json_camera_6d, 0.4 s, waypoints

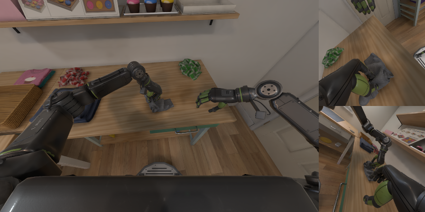R 221 8 518, -29 48 83, -91 -40 -9, 52, tips 15 13 124, 21 80 125, 4 81 126, -12 81 122, -28 82 109. L -37 -34 640, -20 60 77, -95 7 -30, 7, tips 16 -28 125, 21 -50 126, 8 -50 125, -12 -46 122, -28 -49 109. Base. Head 0 54. Camera 1420, 0 -58 -81
{"right": {"position": [0.221, 0.008, 0.518], "rotation": [-0.288, 0.783, -0.551, -0.912, -0.400, -0.091], "gripper": 0.052, "thumb": [0.015, 0.013, 0.124], "index": [0.021, 0.080, 0.125], "middle": [0.004, 0.081, 0.126], "ring": [-0.012, 0.081, 0.122], "little": [-0.028, 0.082, 0.109]}, "left": {"position": [-0.037, -0.034, 0.640], "rotation": [0.237, 0.795, -0.559, -0.951, 0.071, -0.301], "gripper": 0.007, "thumb": [0.016, -0.028, 0.125], "index": [0.021, -0.050, 0.126], "middle": [0.008, -0.050, 0.125], "ring": [-0.012, -0.046, 0.122], "little": [-0.028, -0.049, 0.109]}, "base": [0.000, 0.000, 0.000], "head": [-0.002, 0.949]}

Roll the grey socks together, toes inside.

{"right": {"position": [0.221, 0.008, 0.518], "rotation": [-0.288, 0.783, -0.550, -0.912, -0.400, -0.091], "gripper": 0.052, "thumb": [0.016, 0.013, 0.125], "index": [0.022, 0.080, 0.126], "middle": [0.004, 0.081, 0.126], "ring": [-0.012, 0.081, 0.122], "little": [-0.028, 0.082, 0.110]}, "left": {"position": [-0.021, -0.036, 0.640], "rotation": [0.197, 0.799, -0.568, -0.899, -0.083, -0.429], "gripper": 0.000, "thumb": [0.019, -0.068, 0.108], "index": [0.019, -0.029, 0.115], "middle": [0.005, -0.040, 0.120], "ring": [-0.011, -0.043, 0.120], "little": [-0.028, -0.048, 0.109]}, "base": [0.000, 0.000, 0.000], "head": [0.001, 0.948]}
